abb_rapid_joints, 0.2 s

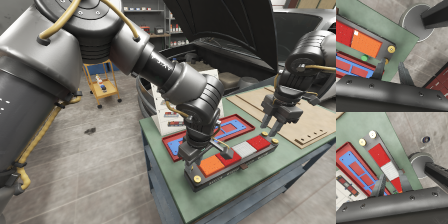R joints 125 31 -127 88 -74 30 38, 571 -316 191, -1 0 -100, -97 -23 1, 35. L joints 128 -11 -122 104 -43 27 -108, 428 -40 127, 0 0 -100, -72 70 0, 36. Torso joints 765. Base. Camera 138 10 556, 80 10 -59, 12 -99 0
T_ROB_R: MoveAbsJ [124.7,30.7,-126.7,88.1,-74.1,30.3,38.5], vmax, fine, tool0;
T_ROB_R: g_MoveTo 35.3;
T_ROB_L: MoveAbsJ [128.0,-11.0,-122.4,104.5,-42.8,26.8,-108.1], vmax, fine, tool0;
T_ROB_L: g_MoveTo 35.8;
Set_torso [764.6];
Set_base [0.0,0.0,0.0];

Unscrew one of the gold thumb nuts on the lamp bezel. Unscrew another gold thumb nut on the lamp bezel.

T_ROB_R: MoveAbsJ [120.3,29.8,-126.7,79.1,-75.1,29.2,64.7], vmax, fine, tool0;
T_ROB_L: MoveAbsJ [126.5,-13.6,-121.9,102.9,-42.7,26.5,-135.2], vmax, fine, tool0;
Set_base [-0.1,0.0,0.0];
